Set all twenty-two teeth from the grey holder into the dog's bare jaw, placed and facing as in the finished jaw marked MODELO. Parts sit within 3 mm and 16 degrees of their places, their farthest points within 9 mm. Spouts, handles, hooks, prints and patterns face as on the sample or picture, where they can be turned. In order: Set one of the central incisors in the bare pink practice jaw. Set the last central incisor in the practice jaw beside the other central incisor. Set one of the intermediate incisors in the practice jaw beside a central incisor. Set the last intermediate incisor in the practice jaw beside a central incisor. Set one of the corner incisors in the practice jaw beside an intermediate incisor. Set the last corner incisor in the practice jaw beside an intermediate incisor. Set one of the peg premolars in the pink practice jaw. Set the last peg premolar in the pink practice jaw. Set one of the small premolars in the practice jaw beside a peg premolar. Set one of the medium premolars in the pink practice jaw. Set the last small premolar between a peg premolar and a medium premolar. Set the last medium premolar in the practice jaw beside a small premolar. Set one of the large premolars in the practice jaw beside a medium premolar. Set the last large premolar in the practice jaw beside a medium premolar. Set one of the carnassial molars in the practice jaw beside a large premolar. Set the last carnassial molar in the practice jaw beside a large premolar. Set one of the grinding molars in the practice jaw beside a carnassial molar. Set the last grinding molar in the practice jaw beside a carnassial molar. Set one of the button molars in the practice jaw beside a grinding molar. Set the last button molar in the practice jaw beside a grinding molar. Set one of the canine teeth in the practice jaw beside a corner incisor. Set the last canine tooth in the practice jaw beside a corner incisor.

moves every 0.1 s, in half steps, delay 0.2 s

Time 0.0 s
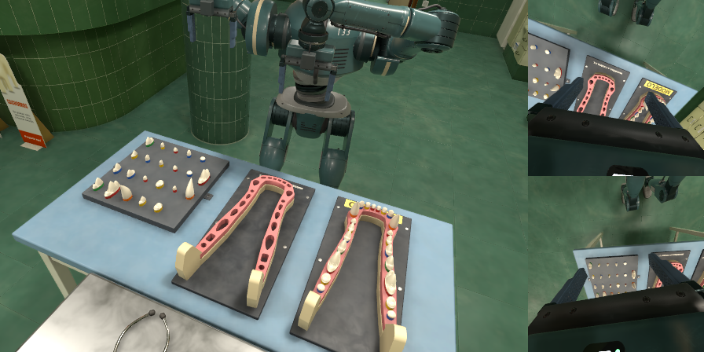C540 R468591507499600501597501477110e437552572 L533603457500600499597500477110e607560463

hold
R500494500 L500494500
R500480500e500482500 L500480500e500482500
R500464500e500464500 L500462500e500464500
R500454500e500454500 L500452500e500454500
R500456500e500456500 L500456500e500456500
R500462500e500458500 L500464500e502458499
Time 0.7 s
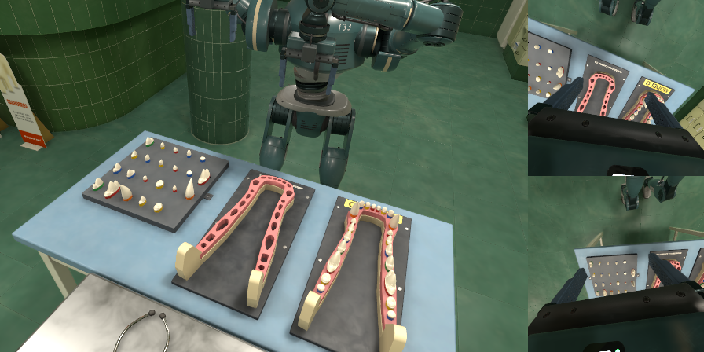C540 R468585507499600501597501477110e437548572 L533597457500600499597500477110e607556463

R500478500e497474500 L500480500e502474499
hold
hold
hold
hold
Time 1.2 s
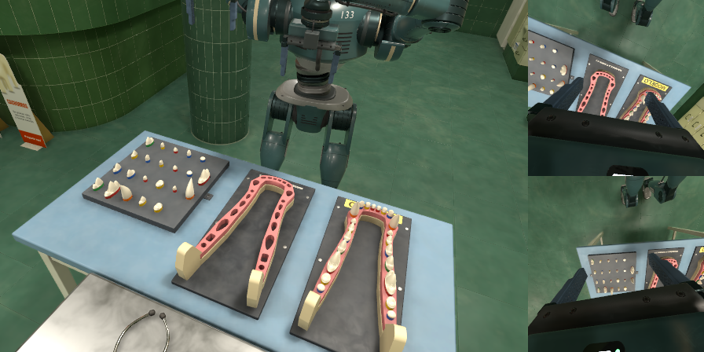C540 R468579507499600501597501477110e437540572 L533591457500600499597500477110e607548463

hold
R500500500 B504502502
B514507507
B527513514
B540519521
B549524525
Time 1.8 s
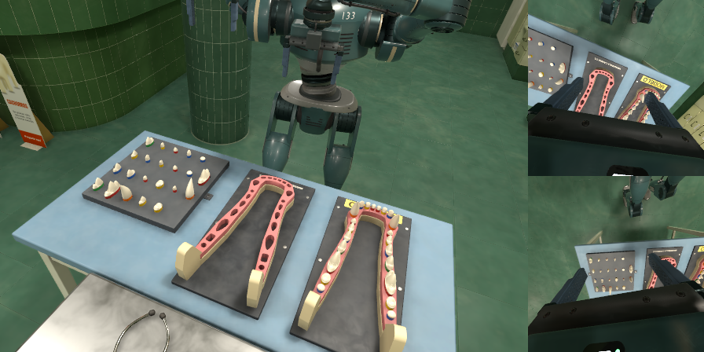C540 R470579500499600500598501479110e438540564 L536590452500600499598500479110e611548458

B552526527
B552526527
B549524526
B541520521
B531515516
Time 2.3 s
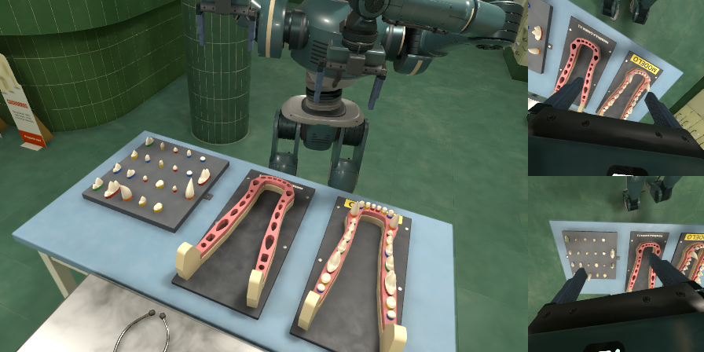C540 R484579461499600501599501489110e446540523 L554591420500600499599500488110e628548435

B517508509
hold
hold
hold
hold
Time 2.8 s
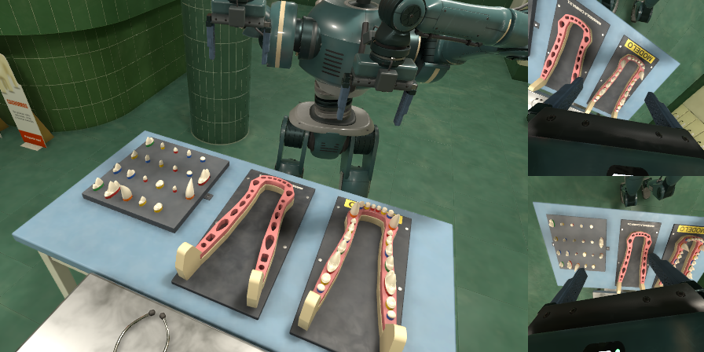C540 R489579450499600501600501492110e449540510 L560591411500600499600500492110e634548428

hold
hold
hold
E493501
E473503
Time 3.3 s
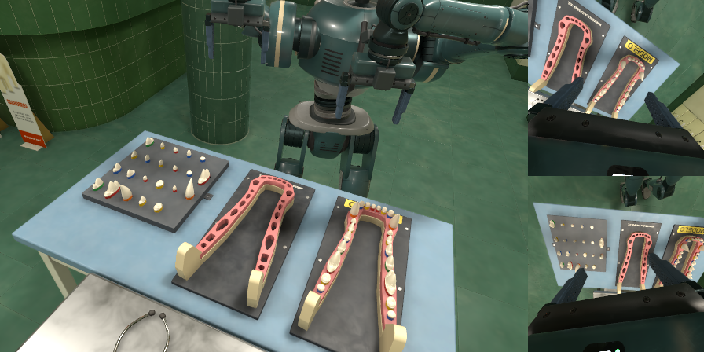C540 R489579450499600500600501492110e449540510 L560591411500600499600500492110e633548428

E447506
E431507
E436507
hold
hold
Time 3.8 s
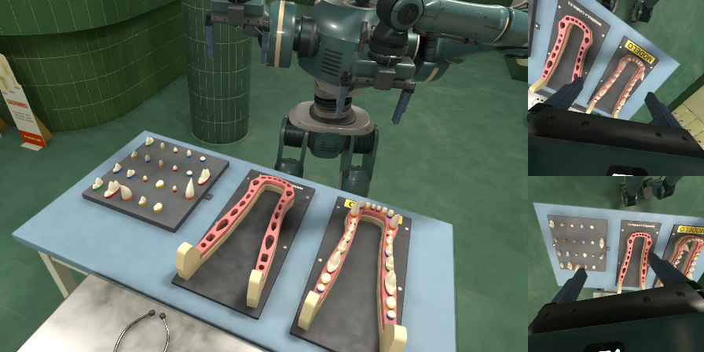C540 R489579450499600501600501492110e449540510 L561591411500600499600500492110e633548428

hold
hold
hold
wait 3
Re511486509
Re518476516
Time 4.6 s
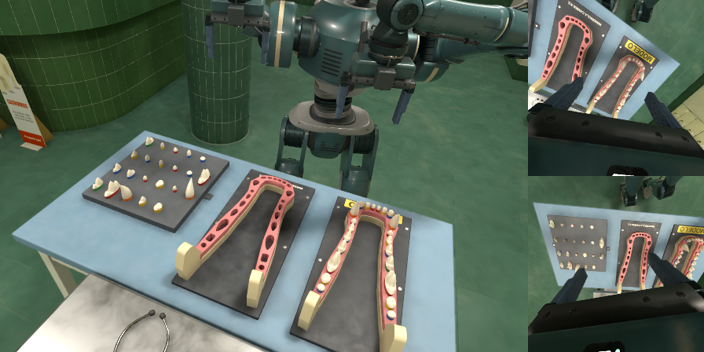C540 R489579450499600501600501492110e449540510 L561591411500600499600500492110e633548428

R499500502e520476520
R493510502500502500500e510488519 L506500500
R483524504498504499500e495510517 L513500498
R467546511498508499500e474540517 L523500499
R451566516500512500500e459568520 L533500499
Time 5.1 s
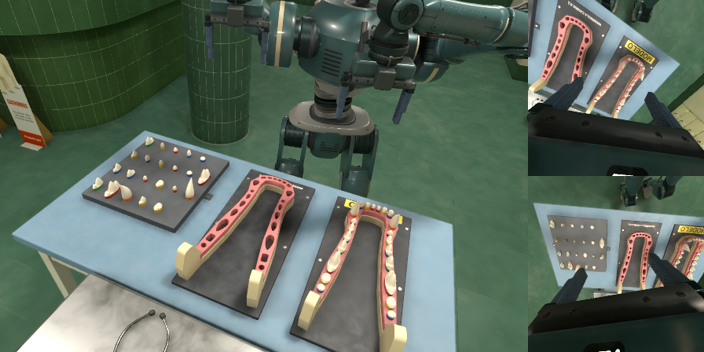C540 R488580451500600501600501491110e451537515 L561591411500600499600500492110e635548428

R444578518500516500500e456586523 L540500497
R440582519500516500500e461596527 L546502496
R444580518500514500500e482564535 L546500496
R449576516500514503500e505516549 L545500497
R444578518500514503500e518490553 L548500497
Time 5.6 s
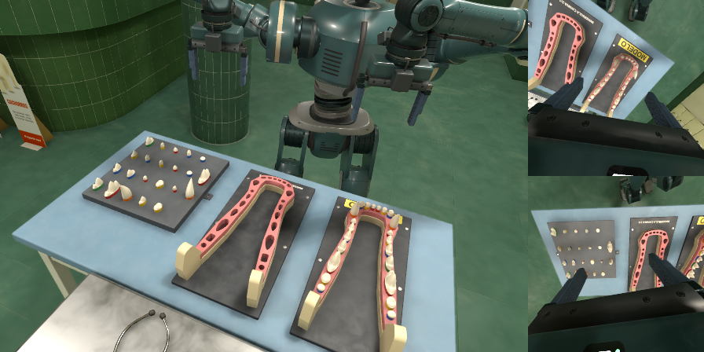C540 R476597454501600500598499480110e443554520 L570591410500600499600500492110e643549428

R440580519500516500500e521484545 L548500497
R440582519500516500500 L545500497
R443580519499514502500 L541500496
R454566516500512503500 L532500497
R468542509500508503500 L523500499
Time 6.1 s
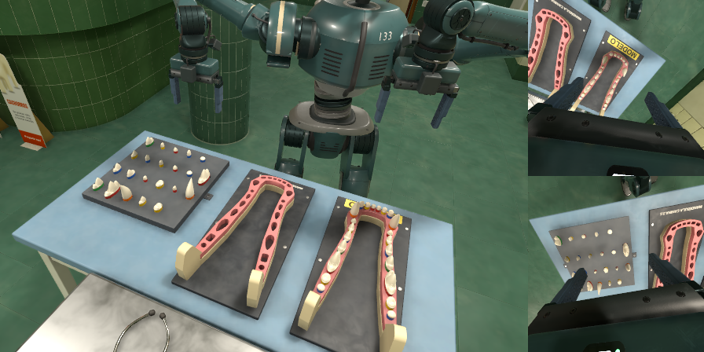C540 R460621459501600500594499467110e446554533 L584591409499600499600500492110e655551432

R482522505500504500500 L513500498
R493508502500502500500
hold
L500500500
R500500500
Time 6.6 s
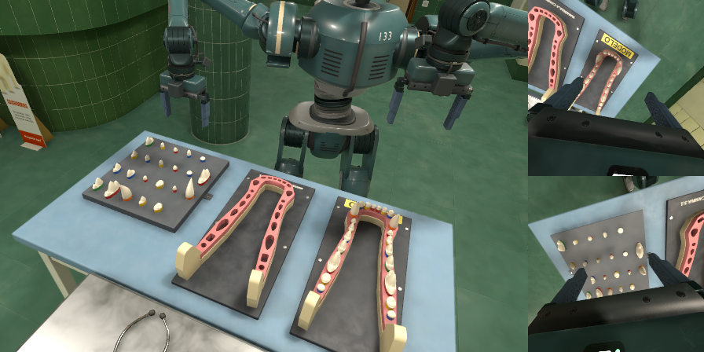C540 R455629461500600500592500462110e447554533 L588591408500600499600500492110e658552432

R498500493500500500460
R496500480500500500460
R491502455500500500460
R486508429500500500460
R482522412500500500460
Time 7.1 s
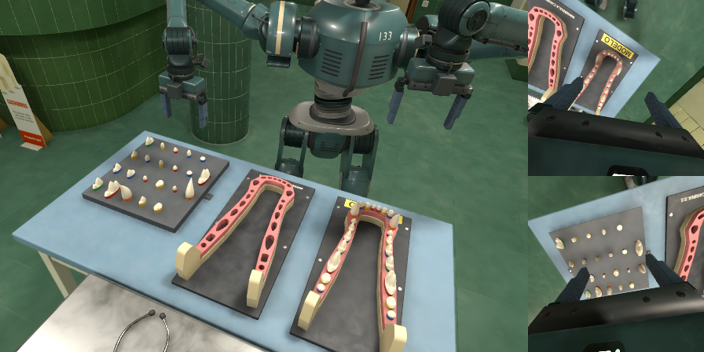C540 R454629458500600500592500462096e446555531 L588591408500600499600500492110e658552432

R481540406500498500460
R482560415500498500460
R484580430499500502462
R488592450
R494594471
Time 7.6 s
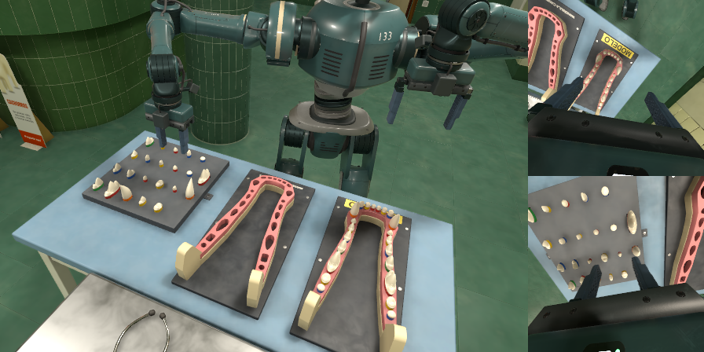C540 R449639435500600500593500462051e437577511 L588591408500600499600500492110e658552432

R496580486
R498556496
R498530499
hold
hold
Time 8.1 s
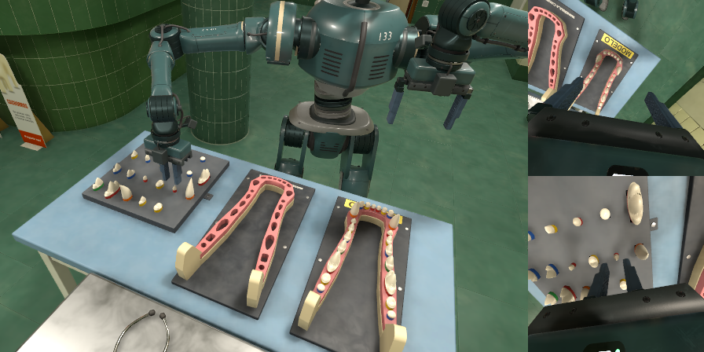C540 R448659430500600500593500462026e437592503 L588591408500600499600500492110e658552432

hold
hold
R504512501
R506524502501498498500
R504530501
R500528500
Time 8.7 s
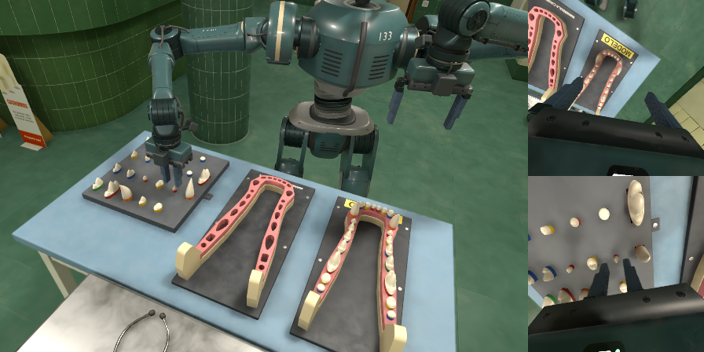C540 R449662430500600500593500462026e437592503 L588591408500600499600500492110e658552432

R499524502
R500516500499500502474
R500508500
R500502500500500500500
hold
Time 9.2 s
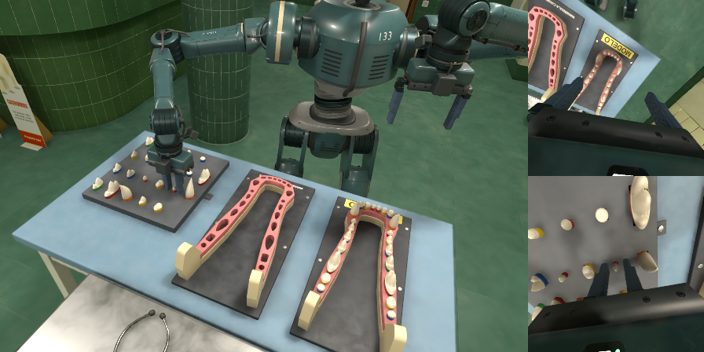C540 R449667430499600500593501463022e437595503 L588591408500600499600500492110e658552432

hold
hold
R500498500
R500486500
R503468500
R507440501500504500500
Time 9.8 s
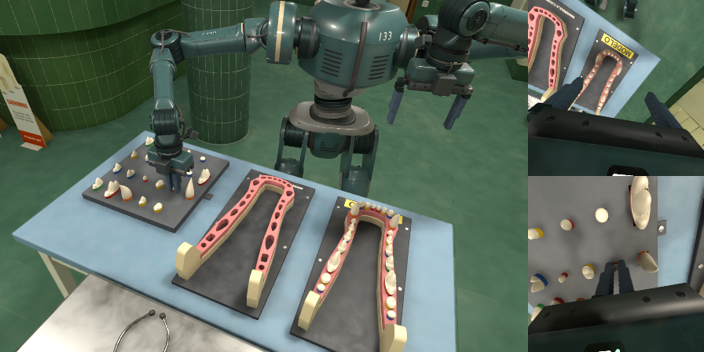C540 R449667430500600500593500463010e437595503 L588591408500600499600500492110e658552432

R519420503500512500500
R544416507501528498500
R573428511501546498500
R594450514501558498500
R606468516500564497500
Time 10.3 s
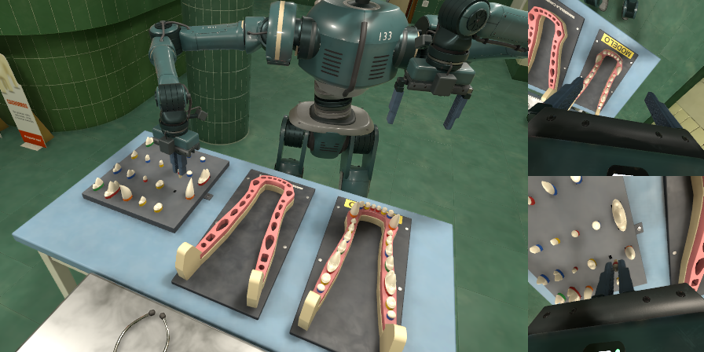C540 R458648431499600500584501445010e437590504 L588591408500600499600500492110e658552432

R612482516500568497500
R612492516501570498500e513548452
R613502517501572498500e520560443
R613508517501572498500e528564434
R612514516501572496500e537562431
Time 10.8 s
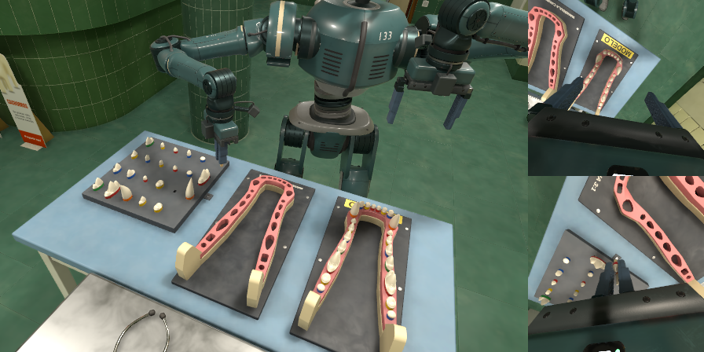C540 R487643435499600500537500407010e440601493 L588591408500600499600500492110e658552432

R609516516501570496500e537540428
R605522517503566497500e538524427
R592526514501558498500e537512431
R562526509501540498500e527508454
R532520506501522498500e514504478
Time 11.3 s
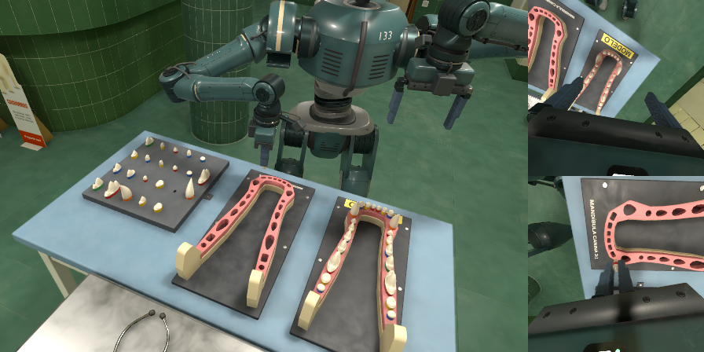C540 R515648439499600499478499403010e450611474 L588591408500600499600500492110e658552432

R511512502e504500493
R504504501500504500500
R500500500
hold
hold
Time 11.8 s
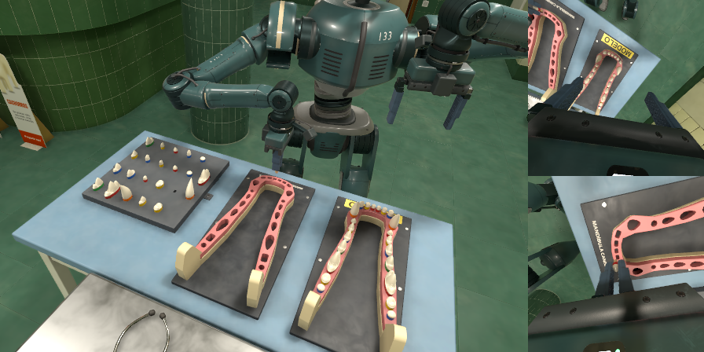C540 R519651440500600499468499405010e452612470 L588591408500600499600500492110e658552432

hold
hold
R497500500
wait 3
R498518499
R497532497500498503500
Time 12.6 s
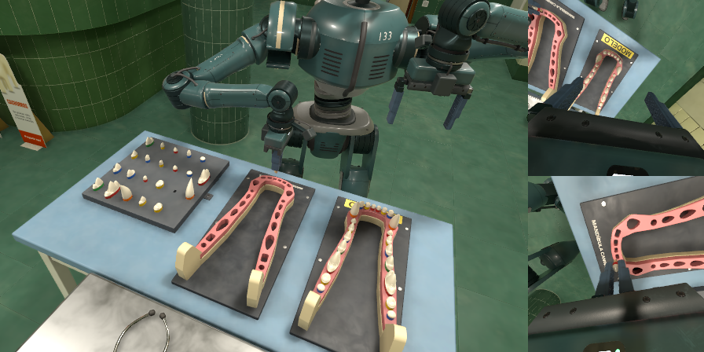C540 R518651440500600500467499405010e451612471 L588591408500600499600500492110e658552432

R497528497
R500516500
R500514500
R500518500
R500522500
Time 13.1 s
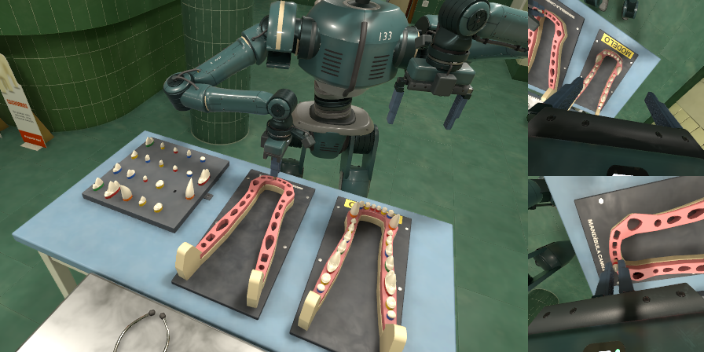C540 R518656440498600500468499405010e451613472 L588591408500600499600500492110e658552432

R499522502
R499514502
hold
hold
hold
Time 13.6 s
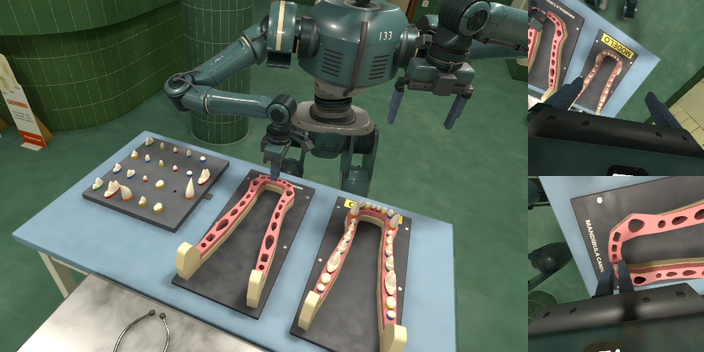C540 R518660440499600499468499405010e451614473 L588591408500600499600500492110e658552432

R499512502
R499516502
hold
hold
R499510502
R499504502500500500516
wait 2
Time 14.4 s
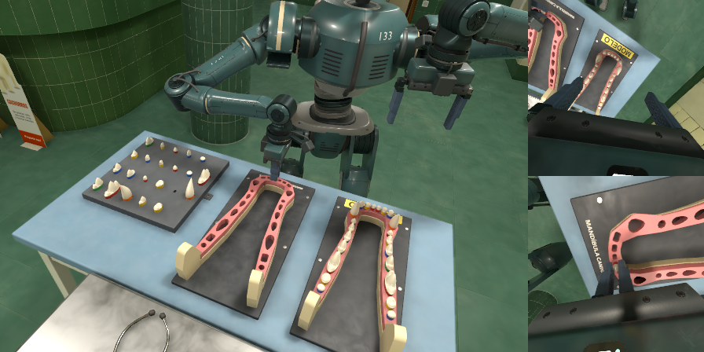C540 R518660440498600499468499405010e452615473 L588591408500600499600500492110e658552432

R500498500
R500496500
R500486500
R498476499500502500500
R486468498500508500500
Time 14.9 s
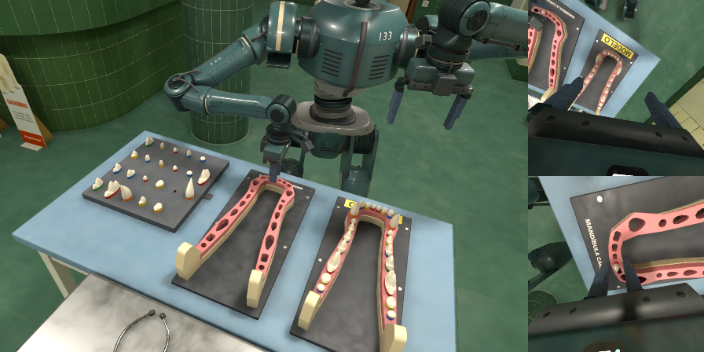C540 R518659440498600499468499405026e451614473 L588591408500600499600500492110e658552432

R466468499500518500500
R436478500500532500500
R412488500500544500500
R399496499501550498500
R395498498500552500500
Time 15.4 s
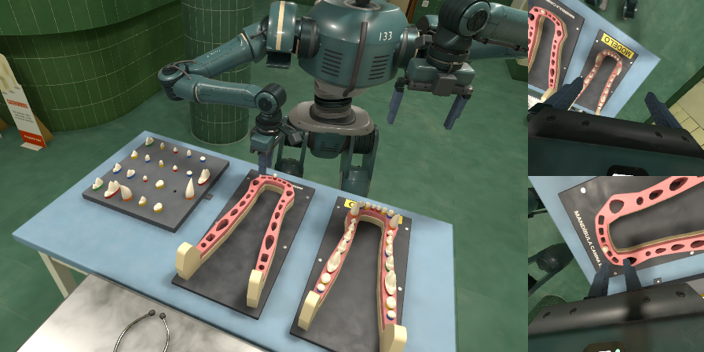C540 R508653440498600499452498412026e447609478 L588591408500600499600500492110e658552432

R394502497502554501500
R395504498500554500500
R392506498500554500500
R392506498500552500500
R394508500500552500500
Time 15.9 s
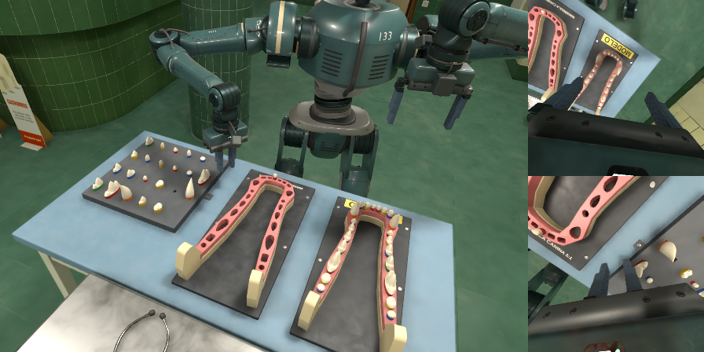C540 R481653440499600500416499445026e437593499 L588591408500600499600500492110e658552432

R397510500499552502500
R394512500499552502500
R395512498500552500500
R397514500500552500500
R399516499502552501500
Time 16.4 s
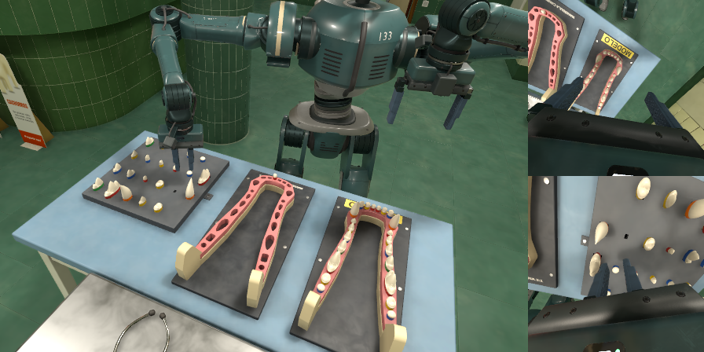C540 R452656440500600500400500491026e436581510 L588591408500600499600500492110e658552432

R405518499500548503500
R419520498499540502500
R445520499500526500500
R473518500500514500500
R489512501
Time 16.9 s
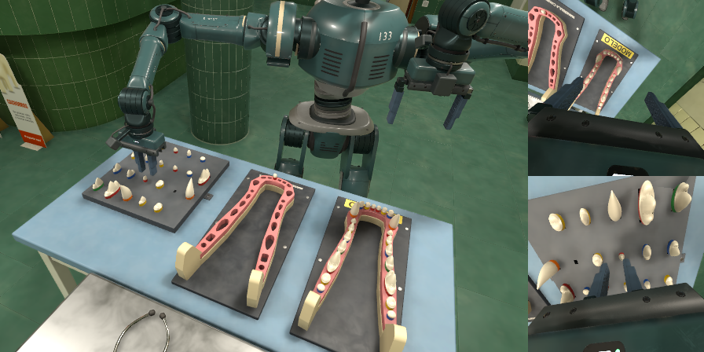C540 R428660439500600501406500534026e436581510 L588591408500600499600500492110e658552432

R497504500
hold
hold
hold
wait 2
R501498498
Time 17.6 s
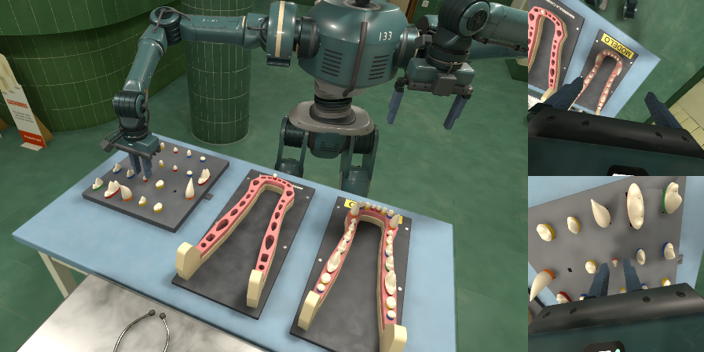C540 R426662439500600501407499537026e436582509 L588591408500600499600500492110e658552432

hold
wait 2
R503514500
R503528500
R503528500
R500520500500500500474
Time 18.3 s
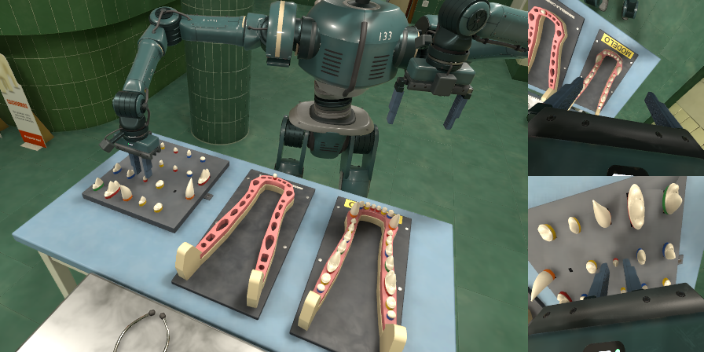C540 R426663439500600501407499537026e436582509 L588591408500600499600500492110e658552432

R499510502
R500504500
hold
hold
hold
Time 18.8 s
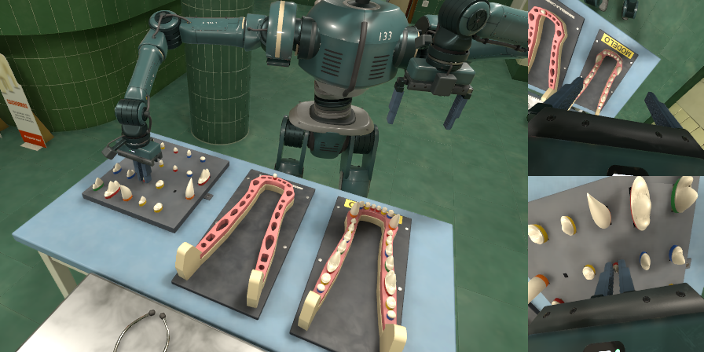C540 R426668439500600501407499537010e436584508 L588591408500600499600500492110e658552432

R502498501
R502488501
R502474501
R506458500500498500500
R518450500500492500500
R545452500500480500500
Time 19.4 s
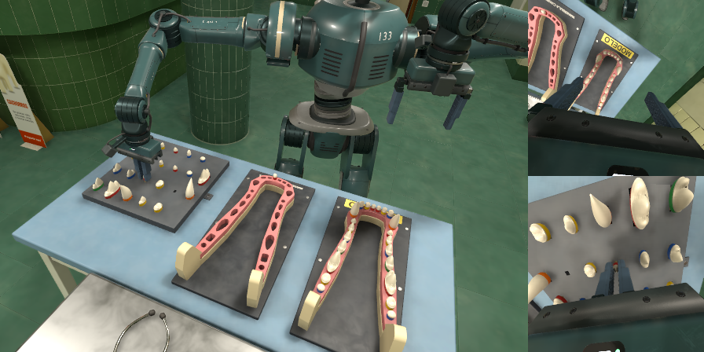C540 R427664439500600501407499537010e436582509 L588591408500600499600500492110e658552432

R575462499500466500500
R595470498500456500500
R603476500501454498500
R606482500501452498500
R608486499501452498500
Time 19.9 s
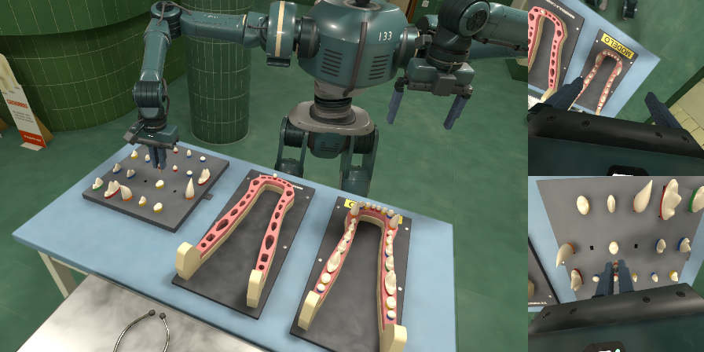C540 R441654439499600500401499514010e436579512 L588591408500600499600500492110e658552432

R608486499500452500500
R608488499500452500500
R608490499501450498500e503548452
R609494500501450498500e506554444
R608494499500452500500e513558434
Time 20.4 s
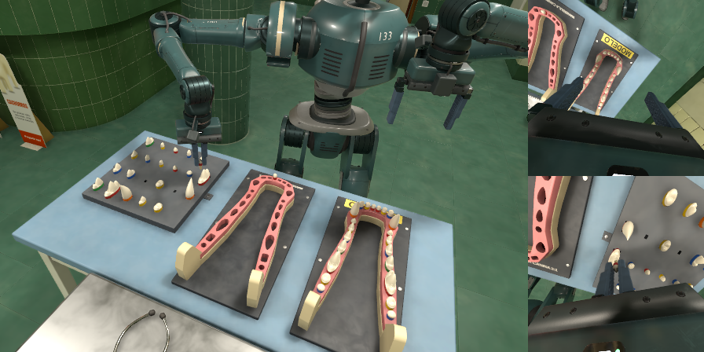C540 R469649439498600500404498471010e436586506 L588591408500600499600500492110e658552432

R608496502500452500500e522560423
R609498500501452498500
R608500499501452498500
R605502499500452500500
R601506501500454500500e554540412
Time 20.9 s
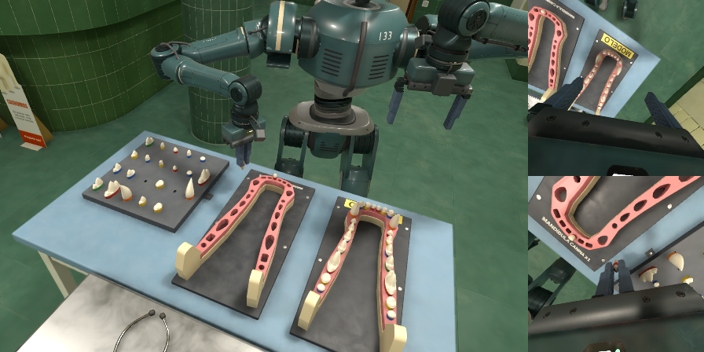C540 R501648439498600500431499428010e443604482 L588591408500600499600500492110e658552432

R579514501500464500500e544520432
R554524499501476498500e527512460
R527528500500488497500
R507526501
R500516500500500500500
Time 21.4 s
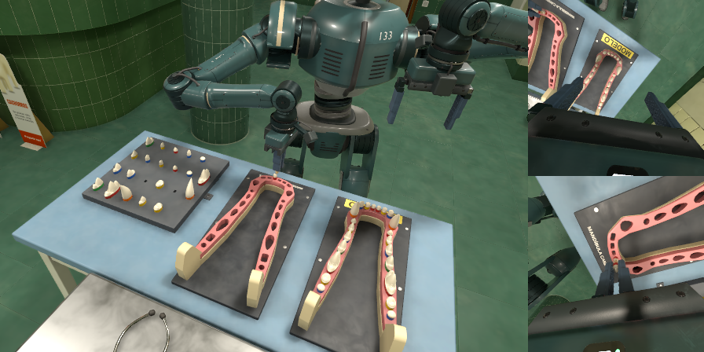C540 R521652438498600500458499409010e454611467 L588591408500600499600500492110e658552432

R500506500
hold
hold
R500510500
R498520499
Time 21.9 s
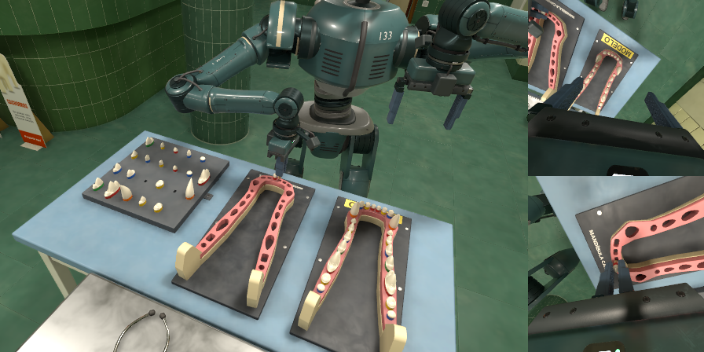C540 R522654438498600500458499409010e454612467 L588591408500600499600500492110e658552432

R498530499
R500532500
R499524502
hold
hold
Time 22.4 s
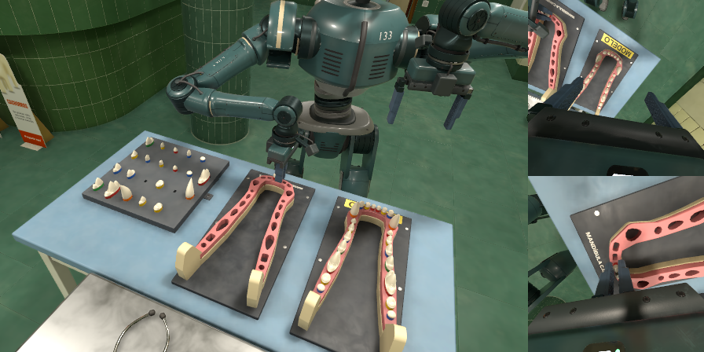C540 R522660438498600499458499409010e454614469 L588591408500600499600500492110e658552432

hold
R499516502
R499520502
hold
hold
R499512502
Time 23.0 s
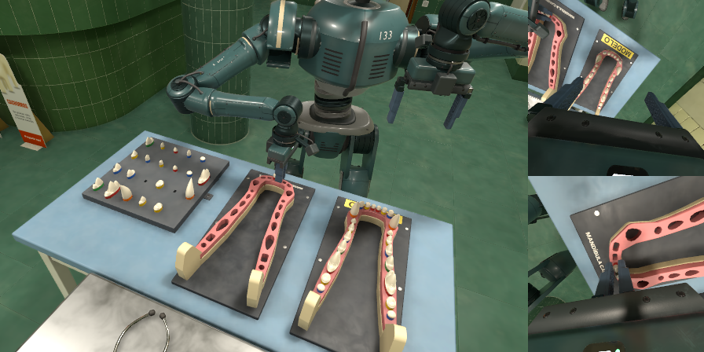C540 R522660438498600499458498409010e454614469 L588591409500600499600500492110e658552432

R499506502502500501516
R499504502
hold
hold
R500496500
R497486500498502499500
